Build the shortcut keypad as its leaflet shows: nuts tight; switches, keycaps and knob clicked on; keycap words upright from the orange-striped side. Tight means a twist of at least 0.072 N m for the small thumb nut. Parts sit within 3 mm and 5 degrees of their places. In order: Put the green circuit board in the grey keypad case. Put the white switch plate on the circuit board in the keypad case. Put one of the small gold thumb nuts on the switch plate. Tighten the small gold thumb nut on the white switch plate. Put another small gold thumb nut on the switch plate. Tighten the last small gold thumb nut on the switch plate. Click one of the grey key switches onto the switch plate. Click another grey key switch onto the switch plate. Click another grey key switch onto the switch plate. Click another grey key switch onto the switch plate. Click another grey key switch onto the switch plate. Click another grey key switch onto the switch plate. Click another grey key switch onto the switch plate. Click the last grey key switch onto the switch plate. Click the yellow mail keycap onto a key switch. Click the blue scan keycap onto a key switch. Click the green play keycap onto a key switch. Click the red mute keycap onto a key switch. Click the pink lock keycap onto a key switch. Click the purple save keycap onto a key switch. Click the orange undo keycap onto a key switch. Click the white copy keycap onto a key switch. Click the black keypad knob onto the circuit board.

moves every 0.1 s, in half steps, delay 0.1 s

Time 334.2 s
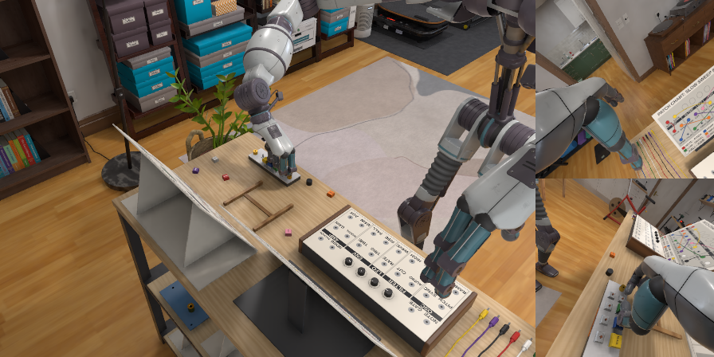C541 R509725520500600500555500417006t524539633i526577636m509554592e529632635 L569613344500600500585500552119t522514652i530370654m506370654e694604379

R496496503
R492488503t501499502
R481484509
R474484513500502500500t500500499
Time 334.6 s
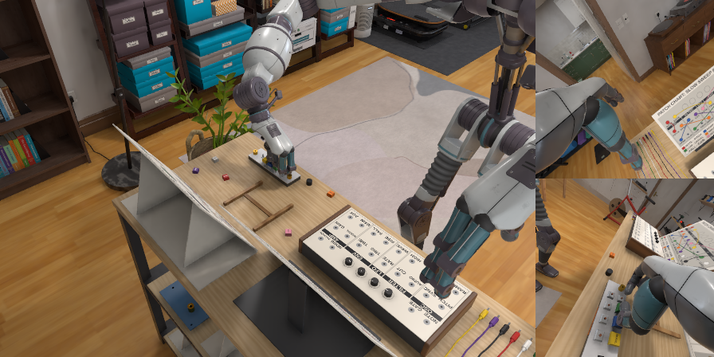C541 R508723520500600500556500417007t525538635i526577636m509554592e530632636 L569613344500600500585500552119t522514652i530370654m506370654e694604379

R472490515
R478494512e498490500
R487498506
hold
